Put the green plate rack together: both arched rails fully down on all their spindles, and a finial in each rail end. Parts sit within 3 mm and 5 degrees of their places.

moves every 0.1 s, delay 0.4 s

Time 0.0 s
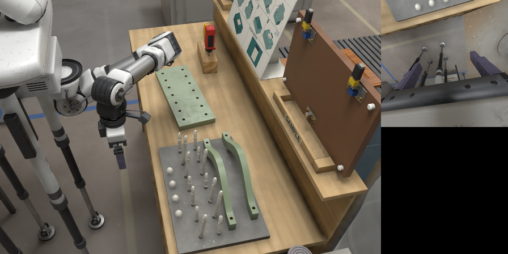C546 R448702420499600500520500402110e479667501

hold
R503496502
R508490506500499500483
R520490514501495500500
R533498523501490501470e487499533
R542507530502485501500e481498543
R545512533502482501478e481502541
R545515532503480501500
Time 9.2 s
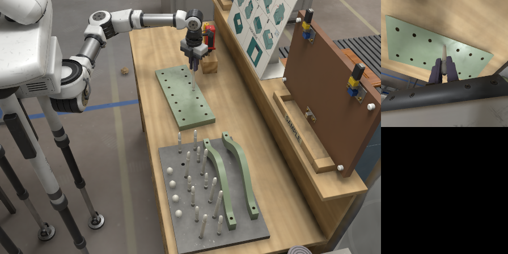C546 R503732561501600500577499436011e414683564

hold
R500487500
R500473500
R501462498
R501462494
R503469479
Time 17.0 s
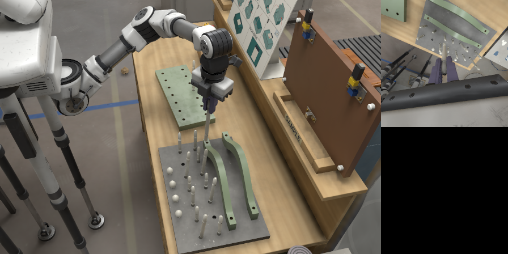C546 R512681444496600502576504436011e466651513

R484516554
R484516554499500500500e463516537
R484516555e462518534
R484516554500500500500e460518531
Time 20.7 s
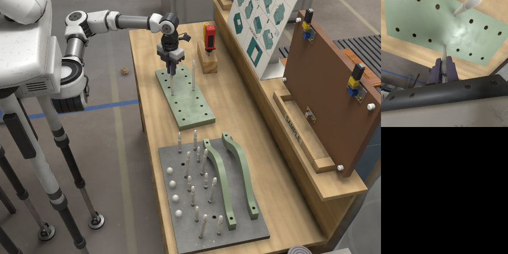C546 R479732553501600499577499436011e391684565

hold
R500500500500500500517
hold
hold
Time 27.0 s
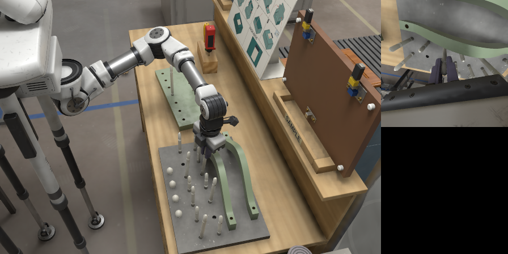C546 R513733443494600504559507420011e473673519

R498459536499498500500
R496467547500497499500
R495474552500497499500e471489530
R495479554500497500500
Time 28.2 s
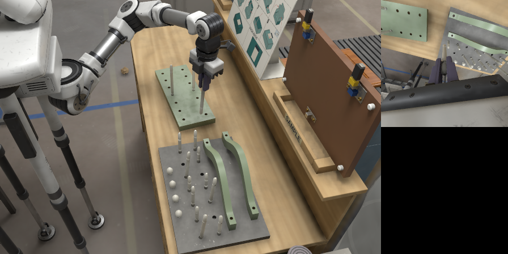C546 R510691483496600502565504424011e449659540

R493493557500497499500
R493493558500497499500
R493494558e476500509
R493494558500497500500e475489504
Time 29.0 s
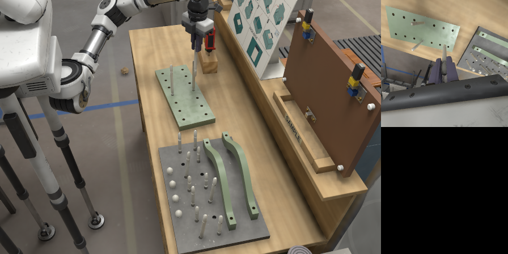C546 R504685530498600500570501429011e427663554

R493514554500497499500
R495528546
R496541535500498500500
R498551521501498500500
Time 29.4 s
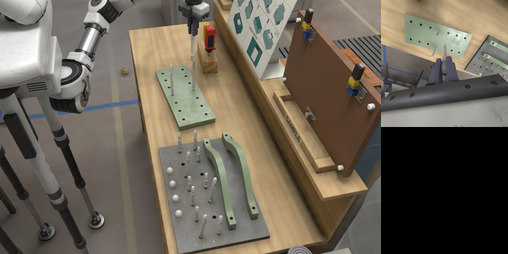C546 R501683555500600499573500432011e419662556

R499555510501498499500e484516509
R499558503500499499500e485515508
R499556501500499499500e487517507
R500548500e493522507
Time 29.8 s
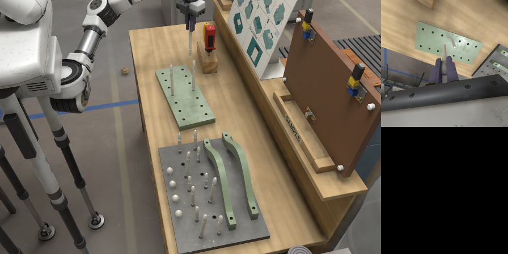C546 R499695573501600499575499434011e416670560

R500535499
R500518499
hold
R500500500
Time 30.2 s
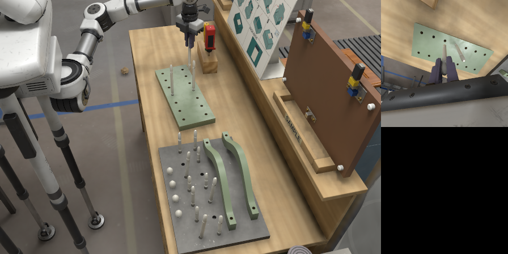C546 R499715574502600500577499436011e411675562

hold
hold
R500508500
R500516500
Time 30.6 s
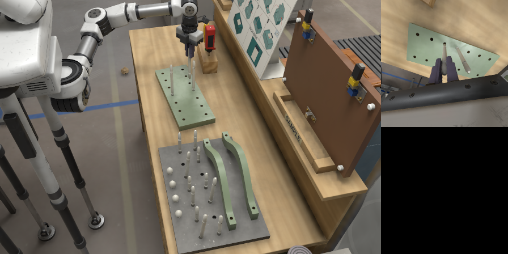C546 R499725574502600500577499436011e410680564

R500520500
R500517500
R500516500
R500517500
R500517500
R500518500
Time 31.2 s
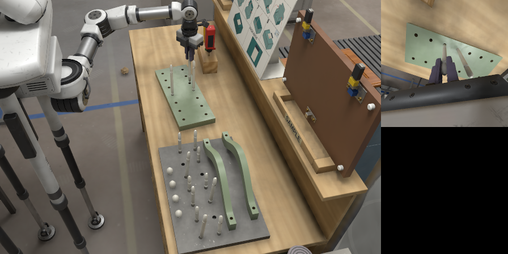C546 R499730574502600500577498436011e410682564

R500513500
R500508500
R500505500
R500501500
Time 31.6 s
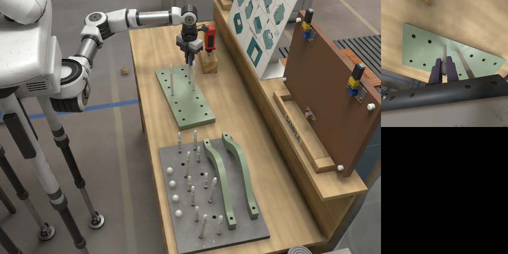C546 R499735574502600500577498436011e409685565

hold
R500501500
hold
hold
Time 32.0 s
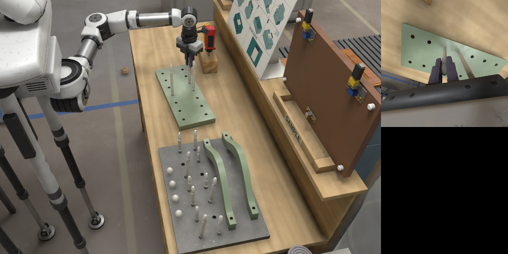C546 R499736574502600500577498436011e409685565

R500501500499500501517
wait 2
R500501500500500500500
R500500500
hold
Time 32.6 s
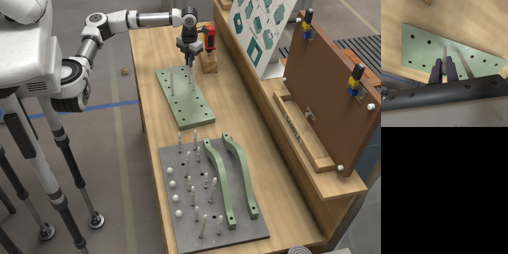C546 R499736574502600500577498436011e410685565

hold
hold
R500486500
R500472500
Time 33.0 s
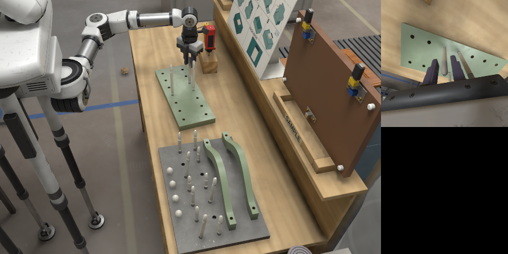C546 R499737574502600500577498436028e409686565

R500457497
R500453491
R500457476
R500466461
R501477449501500501500
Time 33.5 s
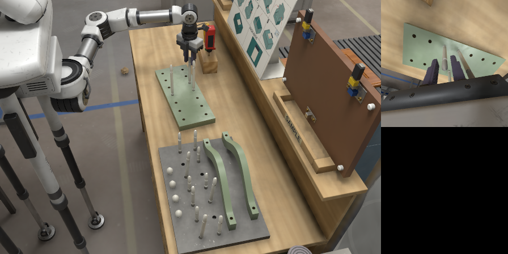C546 R499731574502600500577498436028e410683564

R500486443
R500492440500500501500
R500496440500500501500
R500498440
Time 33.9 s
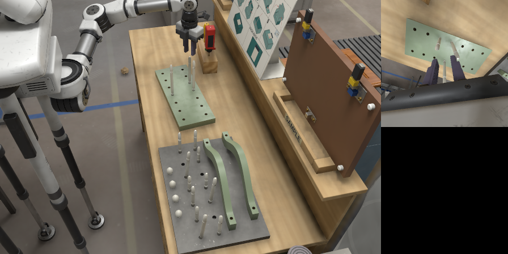C546 R499713563502600500577499436028e411672562

R500500440500500501500
R500501440500500501500e520489491
R500502440500500502500e523488489
R500504440e527489487
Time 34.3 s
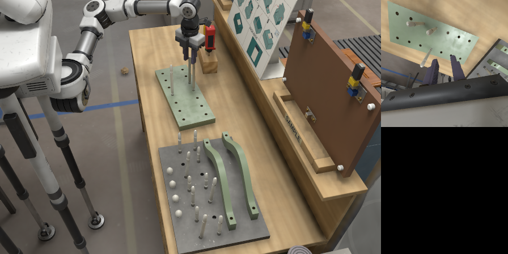C546 R499711542500600501577501436028e413669560

R500505440500500501500e529490486
R500505440e531493485
R500505440500500501500e539506485
R500506440e542508482
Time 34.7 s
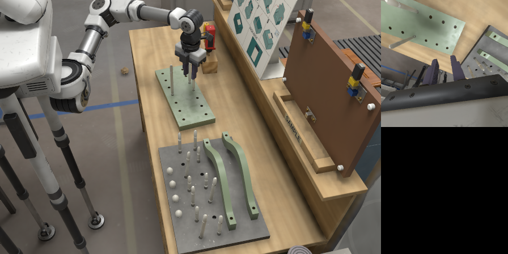C546 R499711518498600502577503436028e421665557

R500507440500500501500
R500506440501500501500
R499506440e544508471
R500508440500500501500e545512468
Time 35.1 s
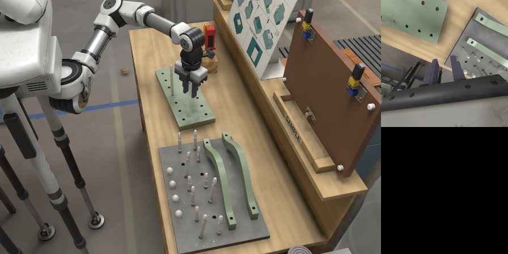C546 R499713491496600503577505436028e438664549

R500510441
R500511442500500501500
R498512445
R499515459
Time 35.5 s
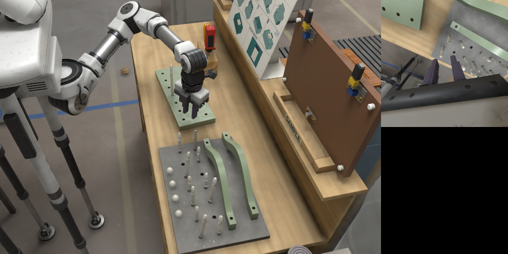C546 R499716469495600504577507436028e451663540

R499516476
R499511490
hold
hold
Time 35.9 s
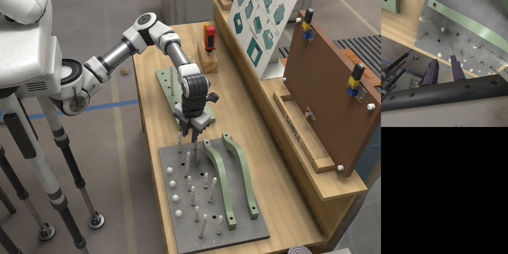C546 R498721444493600504577508437028e468666522

hold
R500507501
R500516501
R499525501
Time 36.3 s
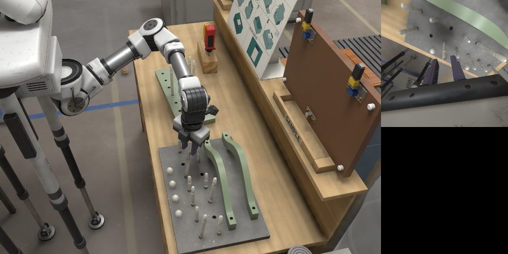C546 R498724440493600504577508437028e470667521

R498528501
R498525502
R499519502
R499510501
R499504500
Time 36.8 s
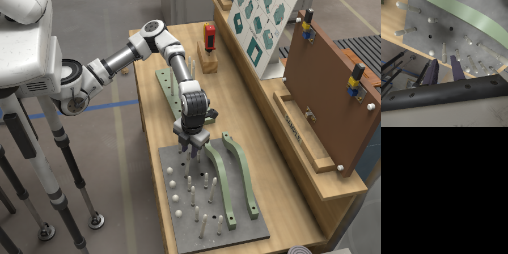C546 R498730440493600504577508437028e471669521

hold
R500500500500501500472
hold
R501500500500500500500
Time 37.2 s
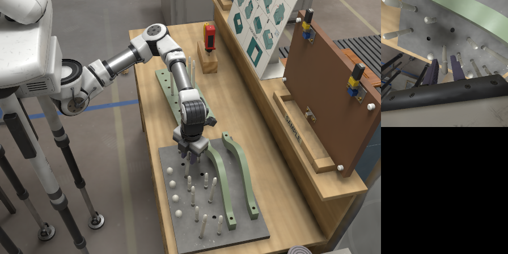C546 R498738441493600504577508437028e471673522

hold
hold
hold
hold
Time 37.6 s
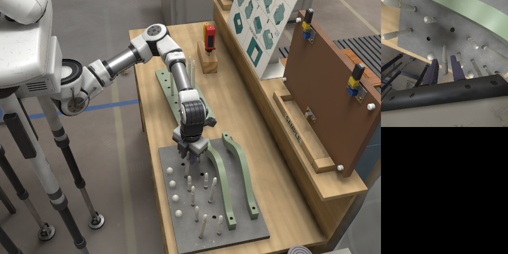C546 R498738441493600504576508436028e471673522

hold
R501487499
R502473498
R503457498
R503448501
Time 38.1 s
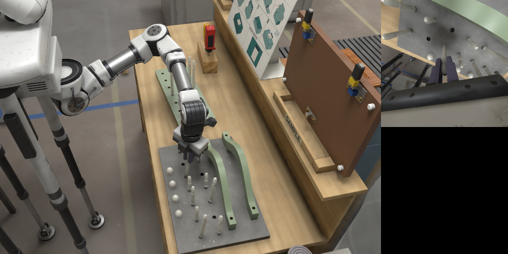C546 R498738441493600504577508436011e471673522

R501446512
R498451525
R495460539
R493468547499499499500
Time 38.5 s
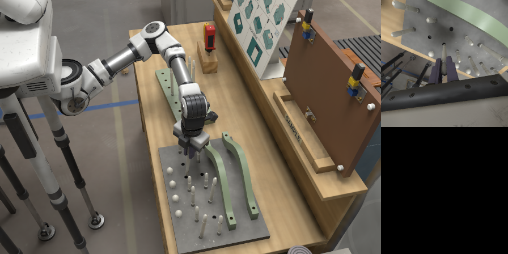C546 R499726440493600504577508436011e470666521

R491475552
R490480555
R490482556500500500500
R490483556
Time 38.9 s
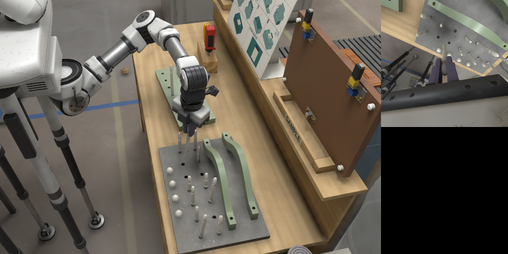C546 R498709449494600504576507436011e463661527

R490483556500500500500
R490484556500500499500
R490484557e460504522
R489484557e453493517
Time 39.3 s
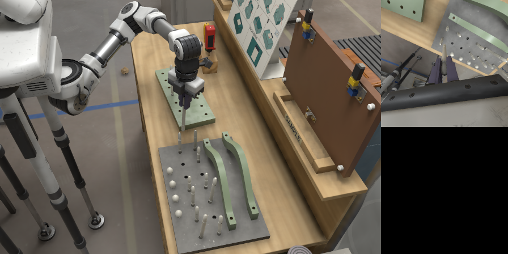C546 R494700470495600502577505436011e448662542

R489483556500500500500e455492513
R489484556e456491510
R490486557500500499500e459494508
R489487557500500499500e462495506
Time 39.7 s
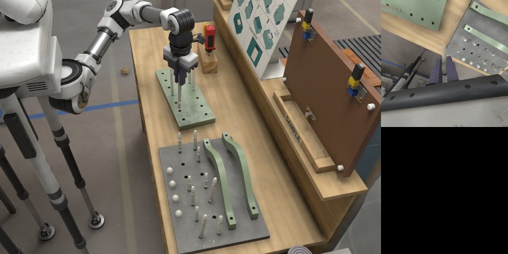C546 R489693493497600502577504436011e433665552

R489489557e463493502
R489491557e468495501
R489494558500500500500e474503503
R489498558499500499500e476502502
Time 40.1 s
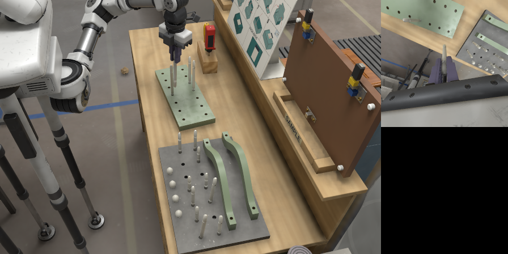C546 R485687515497600501577503436011e415661557

R489506558e475500501
R489513554e479505502
R491527546
R493540537500500499500e483517506
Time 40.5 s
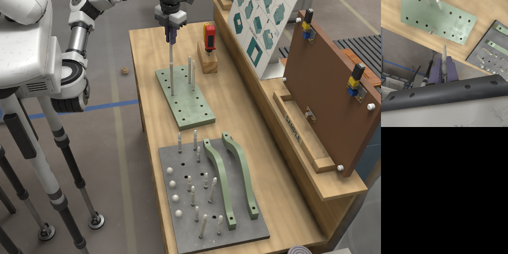C546 R480683541499600500577501436011e400661558

R496550523e481513504
R497555510e485517505
R499558502e489524507
R501558500e491526507
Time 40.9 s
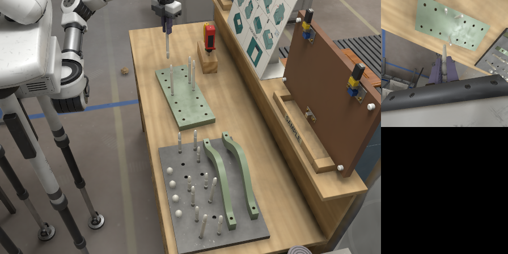C546 R476688560500600500577500436011e394664559

R500548499e494524506
R500536499500500499500e496518504
R500519499
hold
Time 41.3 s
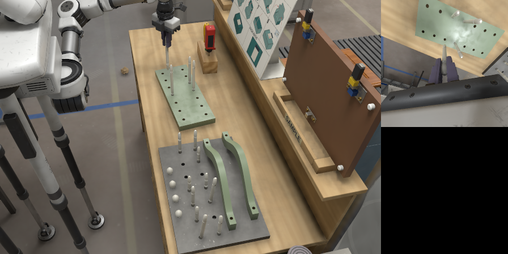C546 R475709566500600500577500436011e388671562

R500500500
hold
hold
R500508500
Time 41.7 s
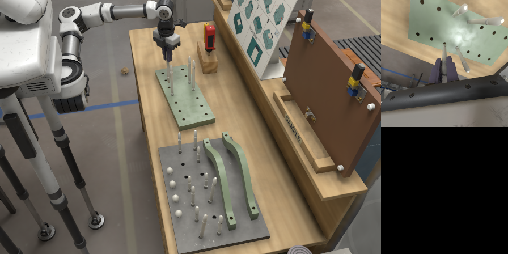C546 R475725566501600500577499436011e386678563

R500516500
R500519500
R500517500
R500516500
R500517500
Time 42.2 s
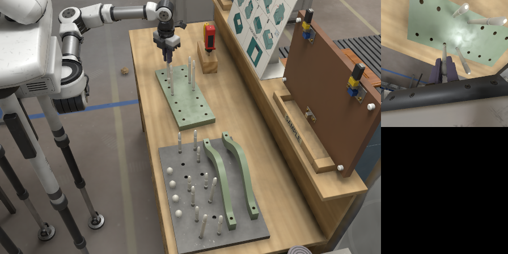C546 R475727566501600500577499436011e386679563

R500517500
R500518500
R500513500
hold
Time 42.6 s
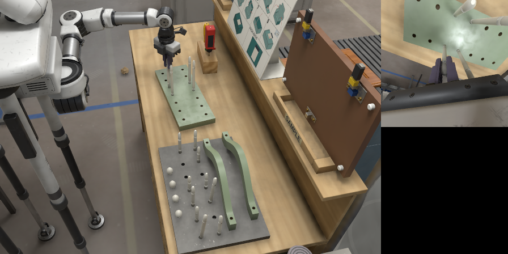C546 R475734566501600500577499436011e385683564

R500505500
R500501500
hold
hold
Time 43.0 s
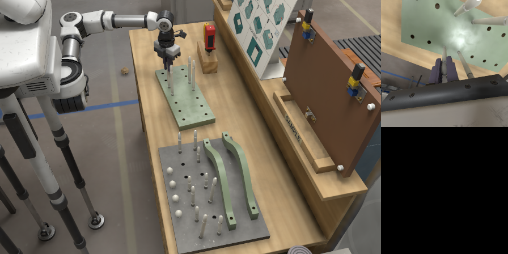C546 R475737566502600500577499436011e385684564

R500501500499500501517
hold
hold
R500501500500500500500
hold
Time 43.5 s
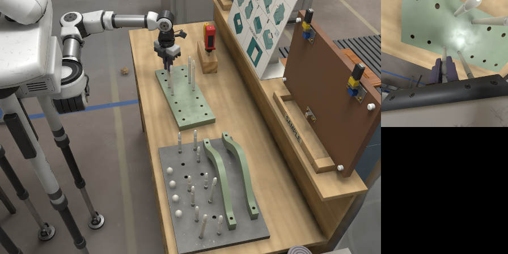C546 R475737566502600500577499436011e385684564

R500500500
hold
hold
R500487500
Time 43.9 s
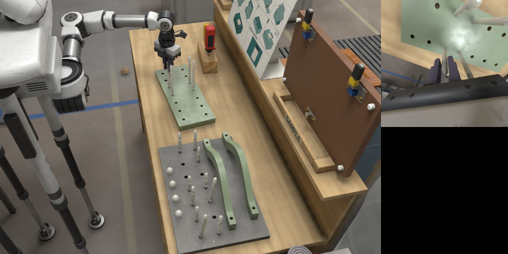C546 R475737566501600499577499436023e386684564

R500473500
R501458499
R502451495
R506452483
R509460470
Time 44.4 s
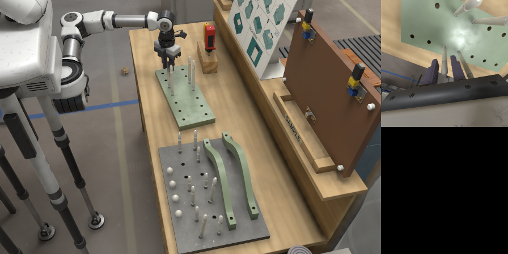C546 R475734566501600499577499436028e386682564

R513472457
R514482450
R516491446500500501500
R516496446
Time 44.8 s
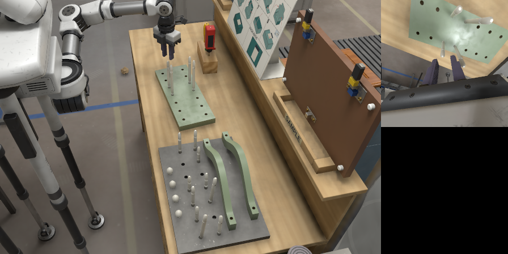C546 R476718563501600499577499436028e387675563

R516499446500500501500e529485494
R516501446
R516503445501500501500
R516504445e540499494
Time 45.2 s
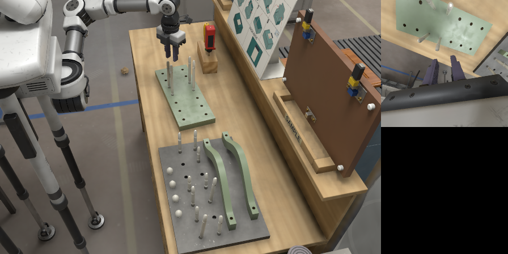C546 R482709544500600500577500436028e395668561

R516504445e544506494
R516504445
R516504445500500501500
R515504445e547500482
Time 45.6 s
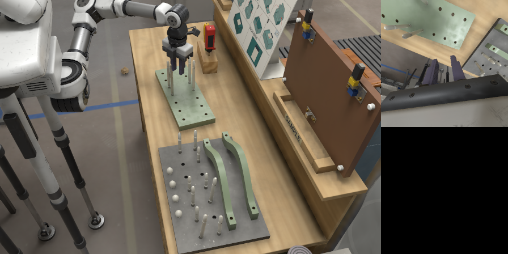C546 R489710520498600501577502436028e412662558

R515504445e549507481
R516505446500501500500e548505477
R516505446
R516505445501500501500
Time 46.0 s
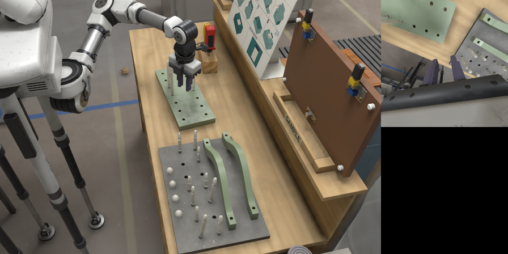C546 R494711501497600501577503436028e426662554

R515504445
R515505445e544510464
R515505446500500500500e542515463
R516506446
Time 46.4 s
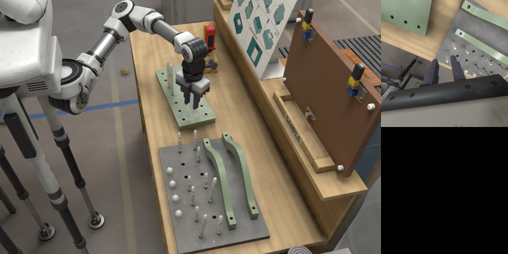C546 R501713479496600502577504436028e445663545

R516506446500500501500
R515506445
R515507446
R515508446501500500500
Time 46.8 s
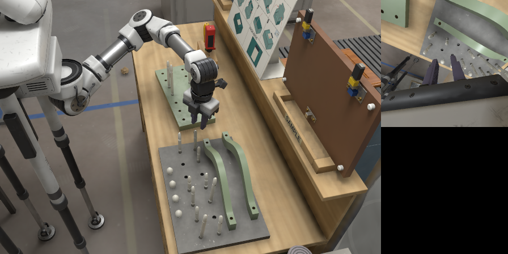C546 R508715454495600503577506436028e466666526

R514510447
R513511450
R510514465
R506514479
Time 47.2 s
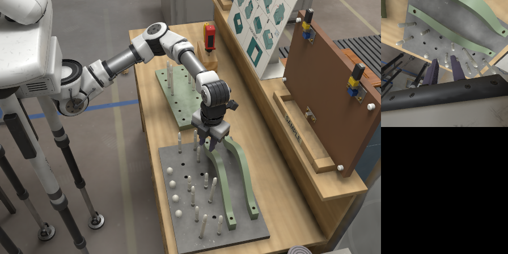C546 R514717432493600503577507436028e477667506

R502510492
hold
hold
hold
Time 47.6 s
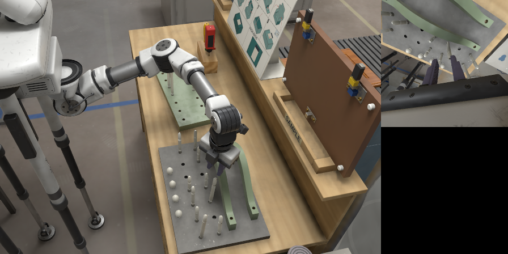C546 R519722415493600504577508436028e483671491

hold
R500507500
R499515501
R499525502
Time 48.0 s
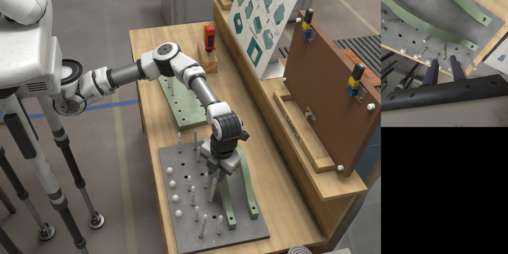C546 R519724413493600504577508436028e483671491

R498529502
R498526501
R499519501
R499510500
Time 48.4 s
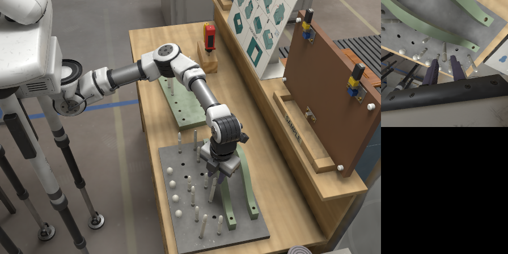C546 R519729414493600504577508436028e483674492

hold
hold
R500500500500500500472
hold
